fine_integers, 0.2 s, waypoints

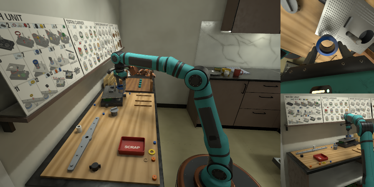R 735 -389 165, -5 -5 -100, 70 -71 0, 68. Camera 575 646 579, 1 -91 -42, -100 -2 2
73476,-38919,16545,28833,11845,-1058,6761

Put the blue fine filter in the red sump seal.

74250,-46077,16752,28699,11932,-1173,5903
